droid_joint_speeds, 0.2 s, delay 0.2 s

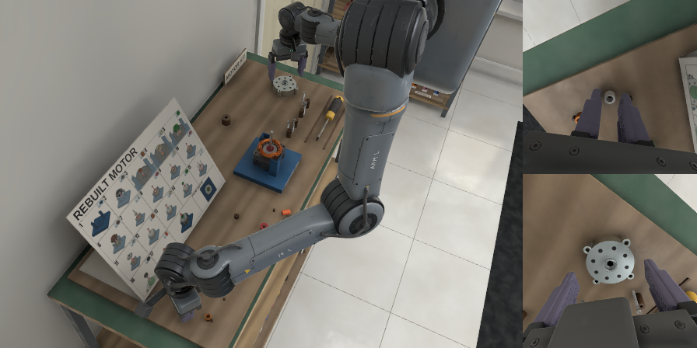R joints -6 -2 13 92 7 -85 26, 377 -331 80, 0 0 -100, -71 -70 0, 91. L joints -11 2 45 84 -37 -74 -131, 258 491 38, 0 0 -100, 84 -54 0, 25. Torso joints 650. Base. Camera -37 849 1087, 23 -59 -78, -90 -44 6

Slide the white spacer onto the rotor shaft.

[0.00, 0.00, 0.00, 0.00, 0.00, 0.00, 0.00, 0.03, -0.01, 0.00, -0.01, 0.01, 0.00, 0.01, 0.00, 0.91, 0.000, 0.000, 0.000, 0.00]
